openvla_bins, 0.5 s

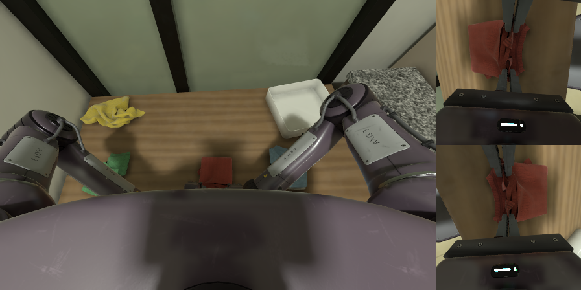R 38 180 679, -18 -10 98, 6 -99 -9, 3. L -59 174 679, 26 -7 96, -6 99 9, 6. Base. Head 0 64. Camera 722, 0 -44 -90

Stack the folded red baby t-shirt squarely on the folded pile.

128 128 128 129 128 128 52 128 128 128 128 128 128 43 128 128 128 128 128
